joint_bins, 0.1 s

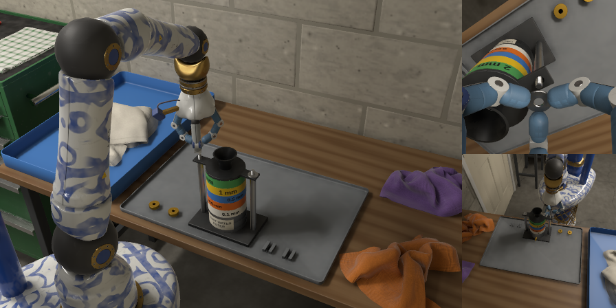R joints -9 9 18 109 -3 63 -26, 413 165 219, 0 0 -100, 59 81 0, 18, tips 0 -17 132, 15 8 132, -15 8 132. Torso joints 499. Base. Camera -129 -690 912, 49 65 -58, 79 -61 -3

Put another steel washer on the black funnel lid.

128 129 128 129 128 126 128 6 128 128 128 128 128 128 128 128 128 128 128 128 128
